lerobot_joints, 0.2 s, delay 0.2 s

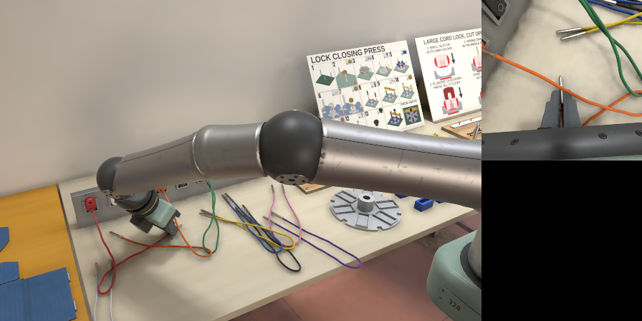R joints 23 75 -40 55 11 68 108, 465 -493 15, -45 -23 -86, -45 89 0, 4. Torso joints 528. Camera 663 232 606, -40 -77 -49, -89 46 0
{"j1.pos": 23.2, "j2.pos": 74.8, "j3.pos": -39.7, "j4.pos": 55.2, "j5.pos": 11.2, "j6.pos": 68.3, "j7.pos": 107.5, "grip.pos": 4, "t1.pos": 528.0}

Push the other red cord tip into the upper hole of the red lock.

{"j1.pos": 23.1, "j2.pos": 73.9, "j3.pos": -39.9, "j4.pos": 55.4, "j5.pos": 11.0, "j6.pos": 68.8, "j7.pos": 107.3, "grip.pos": 0, "t1.pos": 527.9}
